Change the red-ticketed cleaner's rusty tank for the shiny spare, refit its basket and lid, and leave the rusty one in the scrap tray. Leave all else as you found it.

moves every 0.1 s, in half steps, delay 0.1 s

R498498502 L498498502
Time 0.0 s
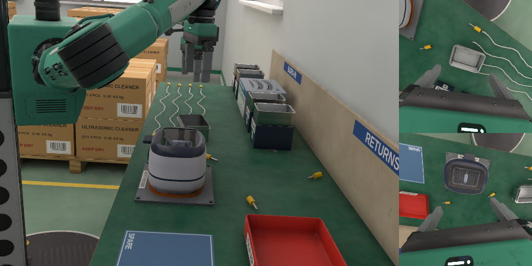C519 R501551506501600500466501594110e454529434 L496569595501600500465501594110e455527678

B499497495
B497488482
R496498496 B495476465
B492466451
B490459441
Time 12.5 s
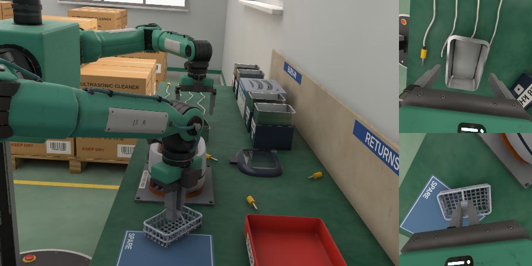C519 R493616444500600500563500578013e426540384 L501602600500600500598500520110e452550679

hold
hold
R498498500500500500516
hold
hold
R498498502
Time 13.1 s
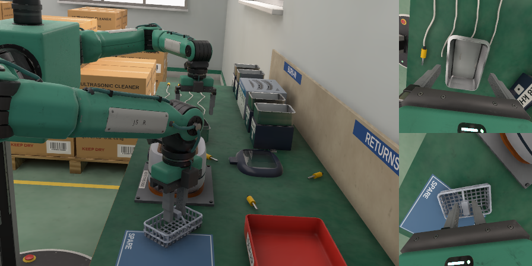C519 R493616444499600500563500578029e426540384 L501602600500600500598500520110e452550679

R498494502
R498486502
R498476500
R498466500
R498454504500508500540
R500442514500522500540
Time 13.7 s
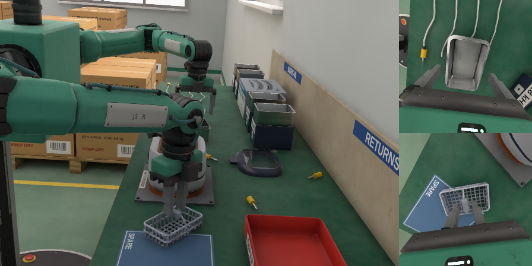C519 R493610444499600500563500577029e425538384 L501602600500600500598500520110e452550679

R499438530498532500540e518472513
R496440548498536500540e529462521
R496446568500536500540e539458527
R497452584500534500540e553454538
R497460594500532500540e562452548
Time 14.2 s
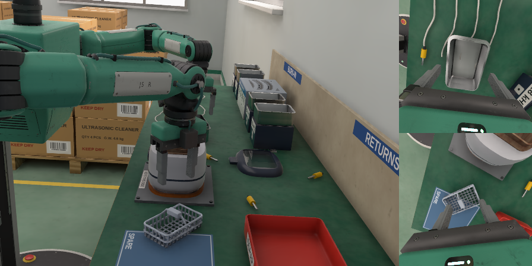C519 R493595457500600500584500555081e433528390 L501602600500600500598500520110e452550679

R497468600500528502500
R497472602500526502500
R495476602500524500500 L498498500
R495480602502524500500e562458570
R495482602502526500500
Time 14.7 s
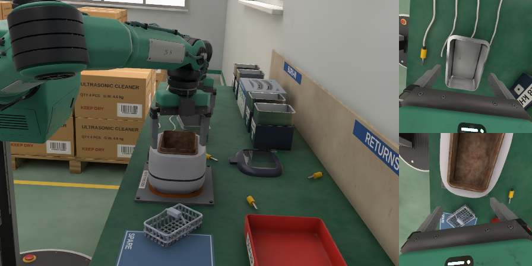C519 R493587484500600499595500532110e451516407 L501602600499600500598501520110e452549679

R495488592500530500500
R496498574500534500500
R498506548500530500500
R497508522502522500500
R498506506502514500500
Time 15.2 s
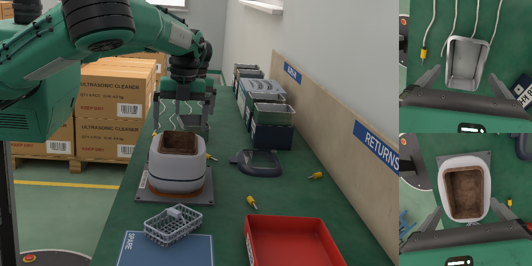C519 R493586504500600499600500505110e460511420 L501602601500600500598501520110e452549679

hold
hold
hold
R498518498 L498512498
R498536496e508512502 L498526496500498498500
R498538496 L498534498
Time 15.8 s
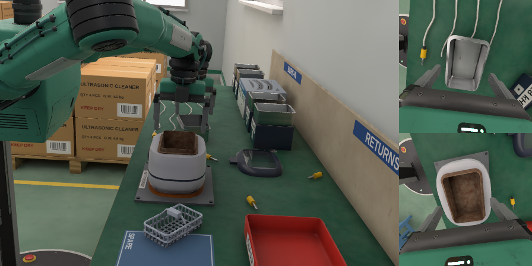C519 R493589504500600500600500500110e461512421 L501604600500600500598500520110e452551679

R498528500 L498528500
R498516500 L496516500
hold
hold
R498498498500500498464 L498498498500500500464
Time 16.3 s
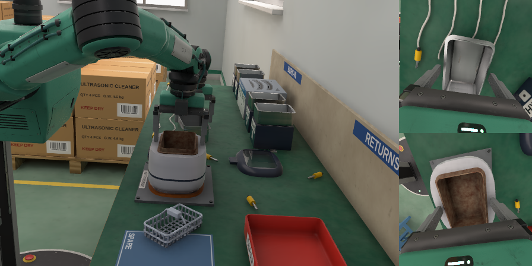C519 R493595504500600500600500500110e462514421 L501610600500600500598500521110e452553679

hold
hold
R498498500
R498494500 L500496500
R498478500 L500486500e502488498
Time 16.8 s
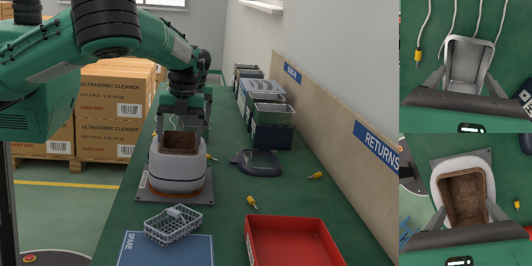C519 R493595504500600500600500501089e462514421 L501610600500600500598500521089e452553679

R498454500 L498470498
R498424498 L496438492502502500500
R500404494 L497412484502504500500
R515404476e470474489 L495402466500506500500
R534420453e471486479 L494406448500506500500e533456463
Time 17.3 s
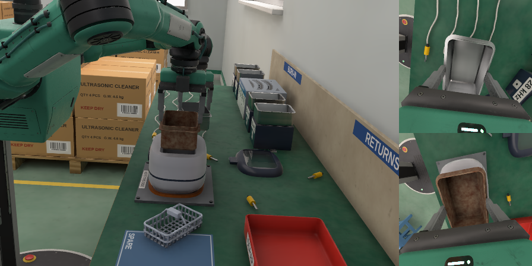C519 R495575502501600500600499500089e456507419 L501593597500600500598500518089e455545676

R550452430e477506469 L494420426500506500500e546456446
R563482416e483520465 L493438408500506500500e556462436
R567504410e489530468 L489460398500506500500e559470426
R567514410e493532472 L488472392500506500500e559476418
R565518412e495532476 L488482392500506500500e557482414
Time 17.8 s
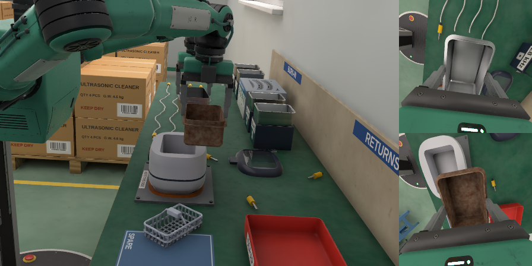C519 R511571480500600500600500500089e451512410 L499578572500600501599500512089e469535659

R565522414500498498500e499530482 L488490392498506498500e553484410
R565522414e502528486 L488494392498504498500e547486408
R565522414e506526492 L488494392500504500500e543488401
R565522416e512524496 L488492392500506500500e535490399
R565522416e516524501 L488492392e529490399
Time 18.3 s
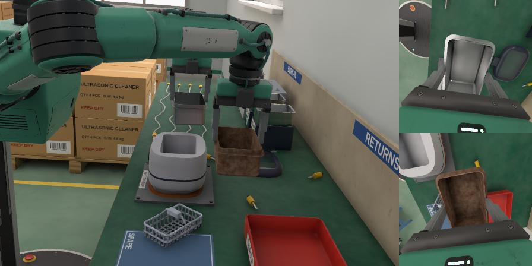C519 R529577456500600500600500501089e451519406 L496576542500600501600500508089e482531632

R565524416e520524505 L488494392498504500500e523492397
R565528416e524526511 L488498394498504500500e520496395
R563536420e530530515 L487500396500504498500e513500396
R561544424e533534517 L487504400500504498500e507504400
R554558434500502498500e535540519 L491512424498506500500e505508424
